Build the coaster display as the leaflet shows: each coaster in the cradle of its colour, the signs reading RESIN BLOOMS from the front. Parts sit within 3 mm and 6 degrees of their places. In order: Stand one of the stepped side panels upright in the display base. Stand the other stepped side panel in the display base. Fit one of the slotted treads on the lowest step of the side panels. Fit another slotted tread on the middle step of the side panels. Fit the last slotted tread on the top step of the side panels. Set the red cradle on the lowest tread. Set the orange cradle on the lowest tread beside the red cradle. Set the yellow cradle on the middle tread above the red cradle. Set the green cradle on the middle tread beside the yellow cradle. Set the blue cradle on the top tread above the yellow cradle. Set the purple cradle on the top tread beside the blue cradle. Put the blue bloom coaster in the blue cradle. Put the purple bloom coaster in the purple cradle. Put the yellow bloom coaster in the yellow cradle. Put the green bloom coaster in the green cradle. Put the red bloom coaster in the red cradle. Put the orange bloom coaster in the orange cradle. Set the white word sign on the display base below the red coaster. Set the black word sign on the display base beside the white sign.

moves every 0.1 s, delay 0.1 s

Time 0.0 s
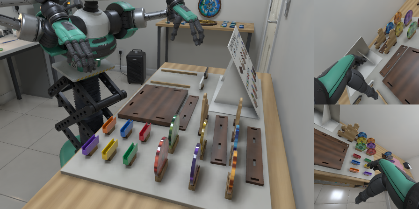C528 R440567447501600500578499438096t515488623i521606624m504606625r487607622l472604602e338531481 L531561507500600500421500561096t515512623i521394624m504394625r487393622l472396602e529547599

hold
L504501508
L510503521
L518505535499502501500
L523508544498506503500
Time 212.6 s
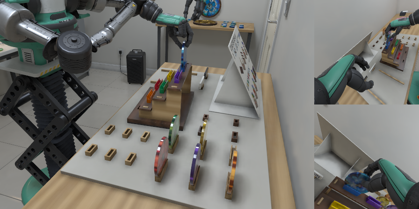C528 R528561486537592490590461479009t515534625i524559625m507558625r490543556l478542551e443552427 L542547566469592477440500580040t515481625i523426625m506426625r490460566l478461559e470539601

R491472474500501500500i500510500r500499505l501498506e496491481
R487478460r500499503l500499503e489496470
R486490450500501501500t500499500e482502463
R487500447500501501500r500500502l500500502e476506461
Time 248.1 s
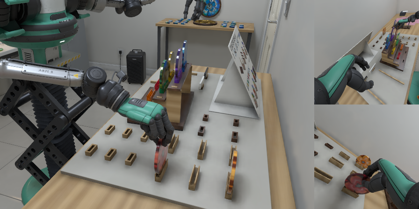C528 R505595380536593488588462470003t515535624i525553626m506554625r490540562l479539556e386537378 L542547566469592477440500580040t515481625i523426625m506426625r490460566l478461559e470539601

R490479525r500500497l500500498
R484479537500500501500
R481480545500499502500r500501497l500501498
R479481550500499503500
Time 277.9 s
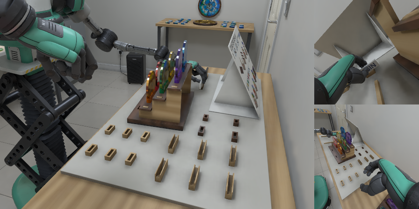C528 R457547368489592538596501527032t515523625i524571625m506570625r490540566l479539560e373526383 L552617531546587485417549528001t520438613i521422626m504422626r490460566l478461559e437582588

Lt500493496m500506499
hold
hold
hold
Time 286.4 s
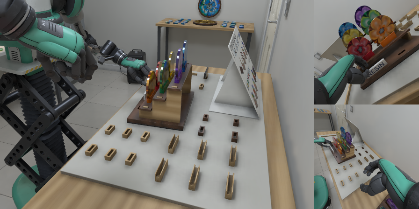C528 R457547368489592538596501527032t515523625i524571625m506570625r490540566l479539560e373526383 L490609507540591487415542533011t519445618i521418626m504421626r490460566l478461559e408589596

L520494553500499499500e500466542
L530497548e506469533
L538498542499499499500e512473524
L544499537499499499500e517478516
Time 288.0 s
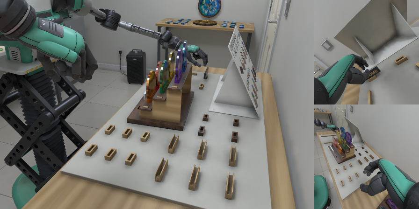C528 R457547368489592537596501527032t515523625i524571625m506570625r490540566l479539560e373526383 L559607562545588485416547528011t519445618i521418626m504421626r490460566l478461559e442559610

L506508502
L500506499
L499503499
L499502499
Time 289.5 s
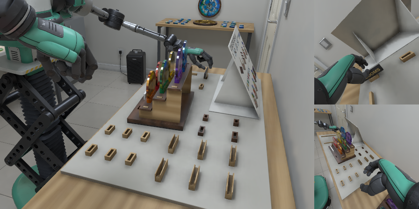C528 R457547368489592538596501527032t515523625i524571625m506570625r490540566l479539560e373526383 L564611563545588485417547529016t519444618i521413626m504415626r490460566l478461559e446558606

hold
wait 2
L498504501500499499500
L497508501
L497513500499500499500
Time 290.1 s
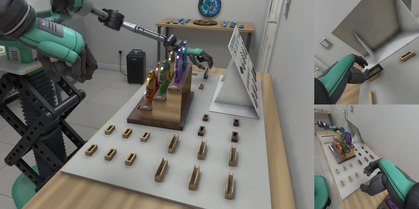C528 R457547368489592538596501527032t515523625i524571625m506570625r490540566l479539560e373526383 L564611564545588485417548528017t519444618i521412626m504412626r490460566l478461559e445559606

L499513500
L500512500
L502508500
hold
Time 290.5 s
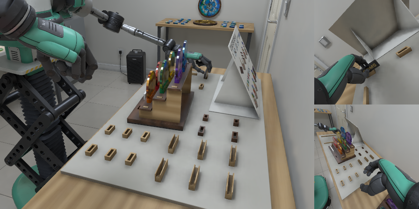C528 R457547368489592537596501527032t515523625i524571625m506570625r490540566l479539560e373526383 L563617564546587484417549528017t519444618i521412626m504412626r490460566l478461559e445561605

hold
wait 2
L500500500t502493495i500506500m500507499
Li500508500
Lt501494496i500508500m500507500
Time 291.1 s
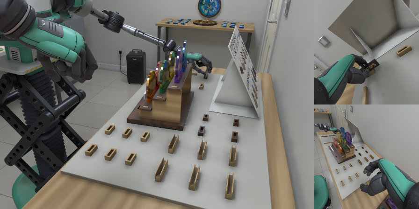C528 R457547368489592537596501527032t515523625i524571625m506570625r490540566l479539560e373526383 L563617564546587484417549528015t519443617i521413626m504414626r490460566l478461559e446561604

Li500507500m500505500
Li500507499m500504500
Lt500497498i500508499
Lt500496497i500508499m500505500
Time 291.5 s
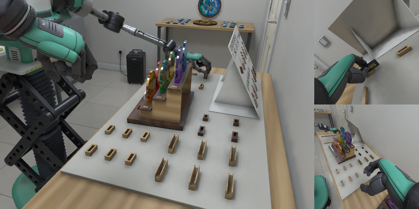C528 R457547368489592538596501527032t515523625i524571625m506570625r490540566l479539560e373526383 L563617563546587484417549528002t520438614i521422626m504421625r490460566l478461559e446561604

Lt501495495m501506499
Lt501494494
Lt501492493m501506499
hold
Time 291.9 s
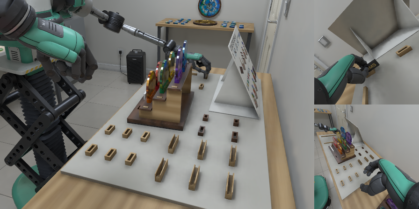C528 R457547368489592538596501527032t515523625i524571625m506570625r490540566l479539560e373526383 L563617563546587484417549528000t520439613i521423625m504423625r490460566l478461559e446561604

hold
L499497500
L499494500
L500490500
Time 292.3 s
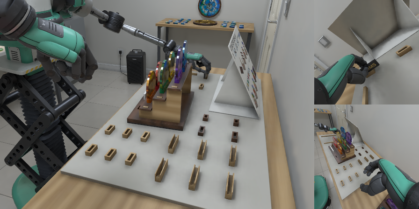C528 R457547368489592538596501527032t515523625i524571625m506570625r490540566l479539560e373526383 L563617563546587484417549528000t520438612i522423625m505423626r490460566l478461559e446561604

L499486500
L498475498
L495465495t500496499i499505500m499500499
L488456489t501494498m498499499
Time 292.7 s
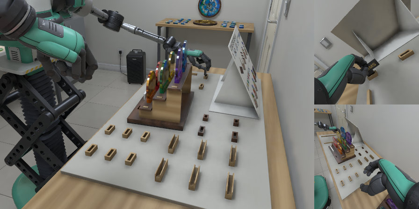C528 R457547368489592538596501527032t515523625i524571625m506570625r490540566l479539560e373526383 L563611563546587484417549528000t520438612i521423625m505424626r490460566l478461559e445560606

L480453482
L473455476t500494498i500506500
L468460471i500507499m500503499e489491513
L465467467500500501500t500496498m501504500e491493511
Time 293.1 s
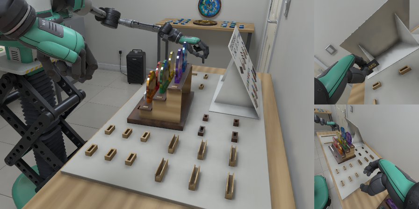C528 R457547368489592538596501527032t515523625i524571625m506570625r490540566l479539560e373526383 L557595558546587484417549528001t520437613i521422626m503422625r490460566l478461559e440557613

L463472464e493496507
L461478462
L460478462501501501500
L458482462
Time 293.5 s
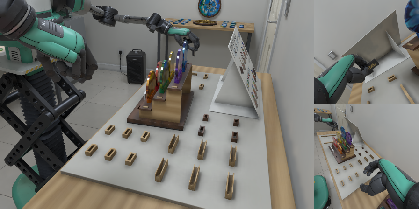C528 R457547368489592538596501527032t515523625i524571625m506570625r490540566l479539560e373526383 L541581543546587485417549528000t520438614i521422626m503423625r490460566l478461559e436556616

L459483461
L459486460500500502500
L459486460
L460487459e511518479
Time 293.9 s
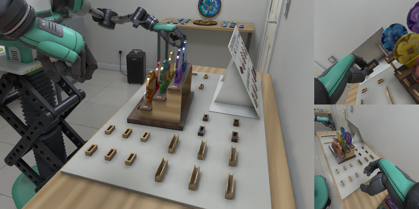C528 R457547368489592537596501527032t515523625i524571625m506570625r490540566l479539560e373526383 L523574527545588485416547528000t520438614i521422626m504423626r490460566l478461559e437560613

L460488459500501501500
L460490458
L461491457
L463493455501500501500
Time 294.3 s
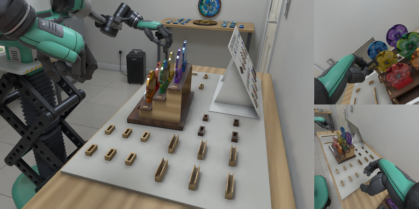C528 R457547368489592537596501527032t515523625i524571625m506570625r490540566l479539560e373526383 L506570511544589485416546529000t520438614i521422626m504423626r490460566l478461559e441568602

L464496454e516518450
L467502452e513515449
L471509451500501501500e508514450
L476521454500501502500e500514458
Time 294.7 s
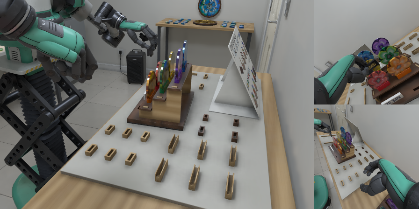C528 R457547368489592537596501527032t515523625i524571625m506570625r490540566l479539560e373526383 L491568492543589486416545529000t520438614i521422626m504423626r490460566l478461559e447576582

L481533460e493513469
L486545470e487513484
L490552478e485513495
L494555486e485511502
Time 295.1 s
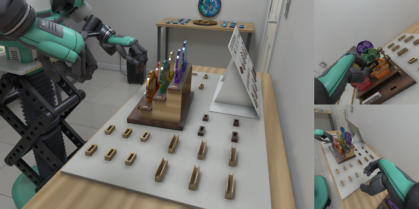C528 R457547368489592537596501527032t515523625i524571625m506570625r490540566l479539560e373526383 L483581476541590486415544529000t520438614i521422626m504423626r490460566l478461559e445582569

L496555492e485509505
L498549496e487507506
L499540499e490505505
L500526500
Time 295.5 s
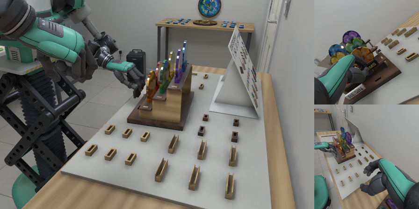C528 R457547368489592537596501527032t515523625i524571625m506570625r490540566l479539560e373526383 L481603471541590486415544529000t520438614i521422626m504423626r490460566l478461559e439586570

L499514500
L500505500
L500502500
hold
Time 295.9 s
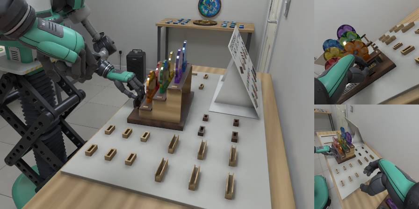C528 R457547368489592538596501527032t515523625i524571625m506570625r490540566l479539560e373526383 L481611471541590486415544529000t520438614i521422626m504423626r490460566l478461559e437587571

hold
hold
L501500500501501502500
L503502500502502504500
L503502500502502504500
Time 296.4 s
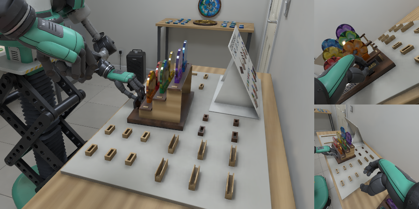C528 R457547368489592538596501527032t515523625i524571625m506570625r490540566l479539560e373526383 L481611471540591486415542531000t520438614i521422626m504423626r490460566l478461559e437587571

L502502500
L500502500
L500502500
L499502500
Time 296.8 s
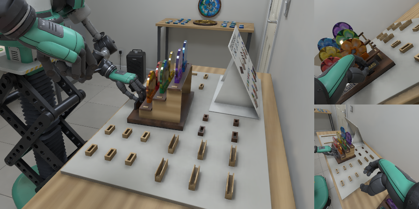C528 R457547368489592538596501527032t515523625i524571625m506570625r490540566l479539560e373526383 L482612471537592487414539532000t520438614i521422626m504423626r490460566l478461559e438586571

hold
L500501500
L500501500
L500502500
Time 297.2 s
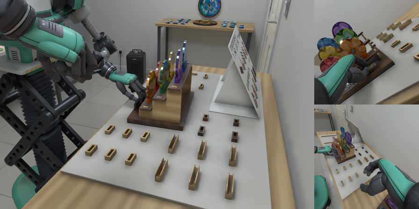C528 R457547368489592538596501527032t515523625i524571625m506570625r490540566l479539560e373526383 L482613471537592487414539532000t520437614i521422626m504423626r490460566l478461559e438586571

hold
L500504501
L500504500
L500505500
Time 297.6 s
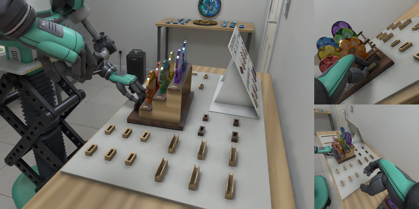C528 R457547368489592538596501527032t515523625i524571625m506570625r490540566l479539560e373526383 L482614471537592487414539532000t520438614i521422626m504423626r490460566l478461559e437587571

L500505500
L500504501
hold
hold
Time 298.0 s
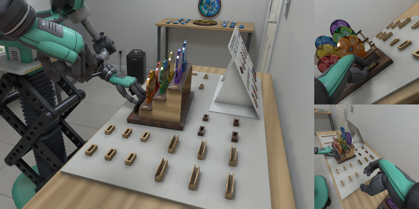C528 R457547368489592538596501527032t515523625i524571625m506570625r490540566l479539560e373526383 L482616471537592487414539532000t520437614i521422626m504423626r490460566l478461559e437587571

L500501500t499506504i500498500m500495500
Lt498510506i500497500
Lt498512507i500496500m500495500
Lt499506503i500498500m500495500
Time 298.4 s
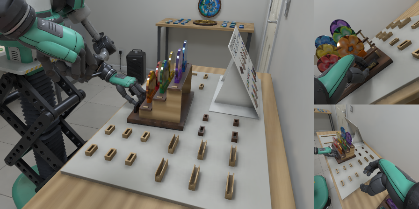C528 R457547368489592538596501527032t515523625i524571625m506570625r490540566l479539560e373526383 L482616471537592487414539532009t519444618i521420626m504420625r490460566l478461559e437587571

Lt500498498i500501500m500496500
Lt501494496m500497500
Lt501494497i500502500m500498501
Lm500499501
Lm499500501
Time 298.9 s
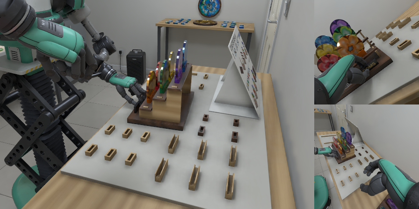C528 R457547368489592537596501527032t515523625i524571625m506570625r490540566l479539560e373526383 L482616471537592487414539532008t519443617i521420626m504419625r490460566l478461559e437587571

Lm499501501
Lm499501500
Lm500501499
Lm501499499
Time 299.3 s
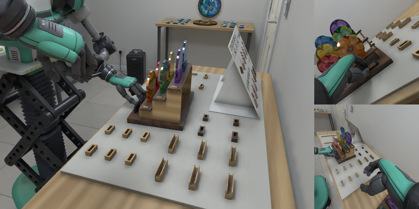C528 R457547368489592538596501527032t515523625i524571625m506570625r490540566l479539560e373526383 L482616471537592487414539532006t519441617i521420626m503421627r490460566l478461559e437587571

L500497500m501499499
L499493500
L499484501m500498500
L497476502m500497501e506496500
L488473504m500499501e504497502
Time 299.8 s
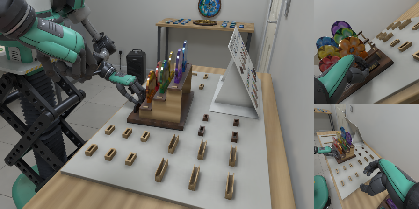C528 R457547368489592538596501527032t515523625i524571625m506570625r490540566l479539560e373526383 L482613471537592487414539532006t519441617i521420626m504420625r490460566l478461559e437587571

L481475506t499502500e500500503
L484485505t499503501m500501500e498501502
Lt499503501m500501499
Lt499503501
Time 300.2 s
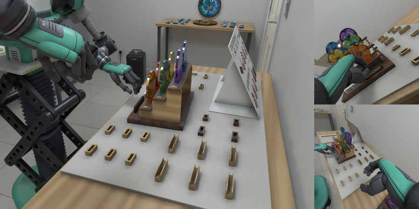C528 R457547368489592538596501527032t515523625i524571625m506570625r490540566l479539560e373526383 L476604473537592487414539532008t519443617i521420626m504419626r490460566l478461559e438586572

L500500500
L499498500t498519505i503509499m503509500
L493490503t497538506i503503499m503503500
L486480505t497541505i502496500m502496500
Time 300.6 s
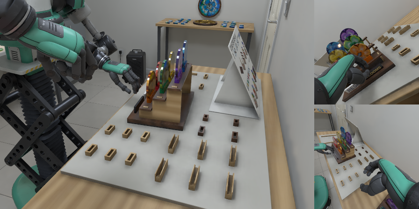C528 R457547368489592538596501527032t515523625i524571625m506570625r490540566l479539560e373526383 L476604473537592487414539532010t518446618i521420626m504420625r490460566l478461559e438586572

L479471507t498534502i500486500m500486500
L475466508t499520500i500487500m500487500
L474465508t500510500e502500492
L476468508i500497500m500497500e504500490
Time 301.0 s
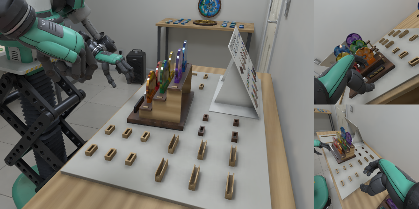C528 R457547368489592538596501527032t515523625i524571625m506570625r490540566l479539560e373526383 L468593476537592487414539532063t515492624i524414625m506413625r490460566l478461559e437587571

L481474506
L486481505
L493489503
L497496501
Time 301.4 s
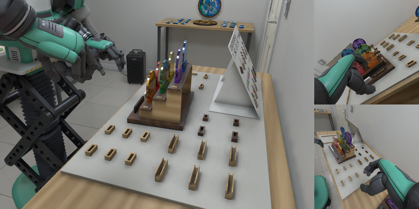C528 R457547368489592538596501527032t515523625i524571625m506570625r490540566l479539560e373526383 L460582478537592487414539532070t515496624i524410625m506411625r490460566l478461559e438587567

hold
hold
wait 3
L501499500
hold
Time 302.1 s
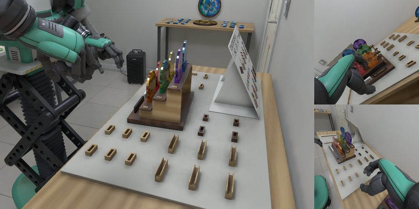C528 R457547368489592538596501527032t515523625i524571625m506570625r490540566l479539560e373526383 L459581479537592487414539532070t515496624i524411625m506411625r490460566l478461559e438587566

hold
hold
hold
hold
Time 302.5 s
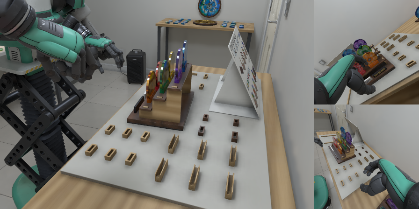C528 R457547368489592538596501527032t515523625i524571625m506570625r490540566l479539560e373526383 L459581479537592487414539532070t515496624i524411625m506411625r490460566l478461559e438587566

hold
hold
hold
hold
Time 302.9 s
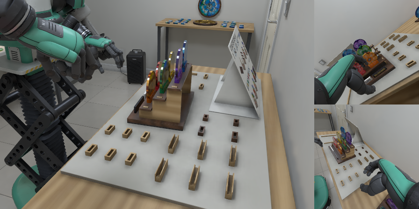C528 R457547368489592538596501527032t515523625i524571625m506570625r490540566l479539560e373526383 L459581479537592487414539532070t515496624i524411625m506411625r490460566l478461559e438587566

done
